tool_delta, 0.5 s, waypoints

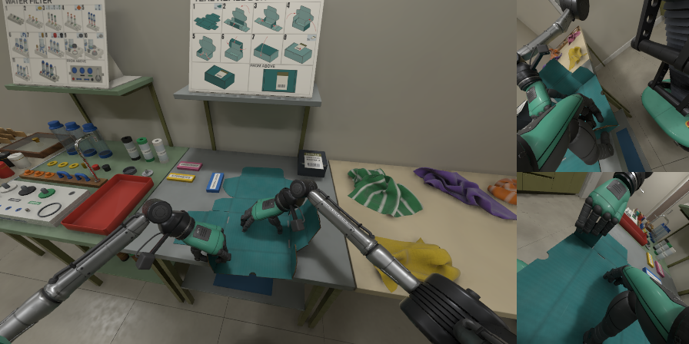R 11 546 361, -3 100 2, -99 -3 10, 96, tips 15 -13 122, 21 106 124, 4 107 125, -13 107 122, -28 103 103. L -126 529 250, 0 100 1, -100 0 8, 10, tips 17 -27 107, 18 -61 108, 6 -44 74, -10 -40 66, -22 -39 60. Base. Head 4 38. Camera 561, 0 63 77, 100 0 0

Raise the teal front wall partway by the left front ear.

R503495514503502500492t504504501i499500500m501482502r500499500l500502500 L499500501500500500490t500493500i501508500m500500500r500500501l500500501 B500500500
